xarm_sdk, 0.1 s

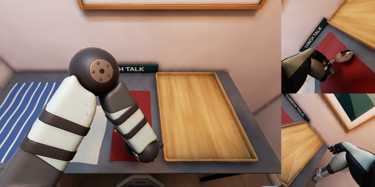R 326 -448 398, 0 0 -100, 100 0 0, 81, tips 13 -10 103, 18 89 104, 3 90 105, -11 90 102. L 350 12 63, 2 -1 -100, -99 -12 -2, 0, tips 14 -33 90, 16 -42 91, 5 -36 57, -9 -35 50. Base. Head 0 53. Camera 127 -1 651, 61 0 -80, 0 -100 0
right.set_servo_cartesian([326.2, -448.3, 398.1, -179.9, 0.0, 90.0])
right.set_gripper_position(850)
right.move_thumb(12.5, -10.3, 103.3)
right.move_index(17.8, 89.0, 104.3)
right.move_middle(3.3, 89.6, 105.3)
right.move_ring(-10.6, 89.9, 102.2)
left.set_servo_cartesian([350.2, 12.0, 63.3, -178.8, -0.8, -83.3])
left.set_gripper_position(0)
left.move_thumb(14.2, -33.4, 90.3)
left.move_index(16.2, -42.3, 91.3)
left.move_middle(5.4, -36.5, 56.9)
left.move_ring(-8.6, -34.6, 50.3)
base.move(0.0, 0.0, 0.0)
head.move(-0.1, 52.6)

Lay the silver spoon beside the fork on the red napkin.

right.set_servo_cartesian([325.8, -448.7, 398.0, -180.0, -0.1, 90.0])
left.set_servo_cartesian([350.2, 11.7, 63.4, -178.9, -0.8, -83.3])
left.move_thumb(14.4, -35.7, 89.2)
left.move_index(16.4, -39.4, 90.3)
left.move_middle(5.4, -36.4, 57.6)
base.move(-0.1, 0.1, 0.0)
